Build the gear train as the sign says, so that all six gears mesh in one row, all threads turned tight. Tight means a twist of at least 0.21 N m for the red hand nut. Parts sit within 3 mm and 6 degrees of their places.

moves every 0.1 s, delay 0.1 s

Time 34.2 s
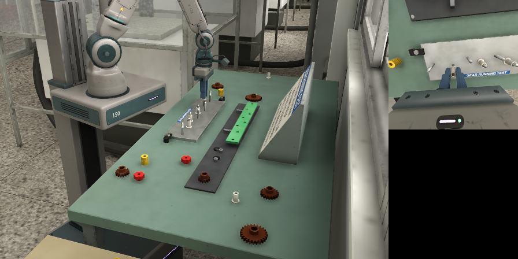C525 R505643632500600500468500405013e460508629

R500513500
R499512500
R500509500
R499507500
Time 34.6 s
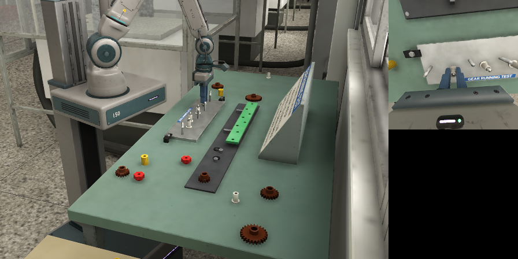C525 R505648632500600500469500405013e465511630

R500504500
hold
hold
R500499500500500500510
R500499500500500500509
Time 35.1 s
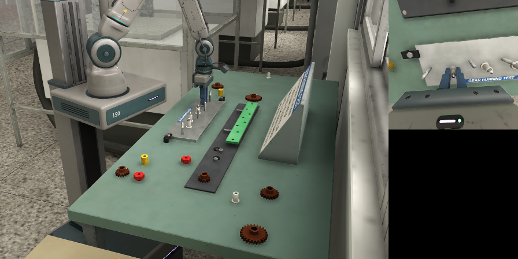C525 R505650632500600500469500405013e466512630

R500498500
R500497500
R500494500
R499489500
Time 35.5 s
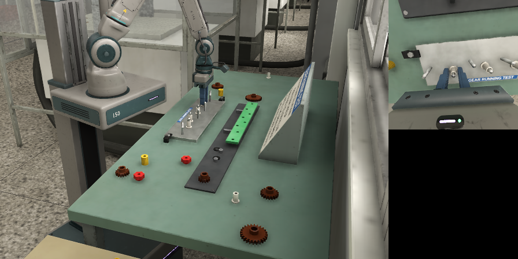C525 R505649632500600500469500405022e466512630

R499480500
R500473500500500500510e478486499
R500473500e478487499
R500479500
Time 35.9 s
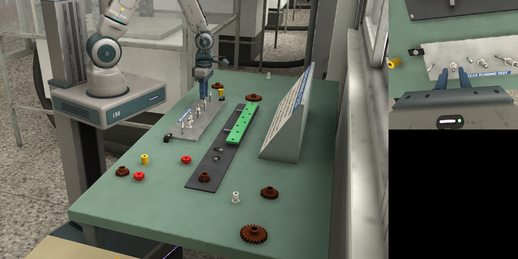C525 R505642632500600500468500405032e460508629

R500488500
hold
hold
hold
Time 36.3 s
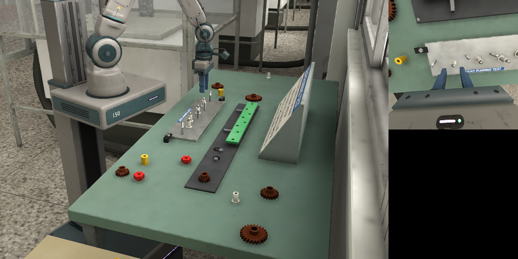C525 R505636632500600500469500405032e455505629

R500498500
R500492500e500492500
R500485500e501484500
R500483500e502482500
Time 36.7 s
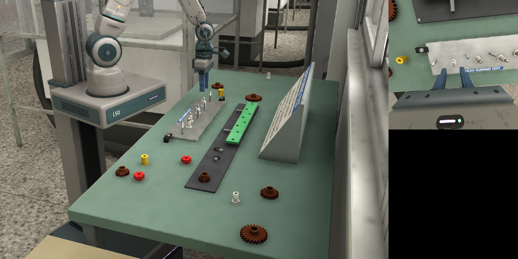C525 R505634632500600500468500405032e454504628

R500489499e502488500
Re501495500
hold
hold
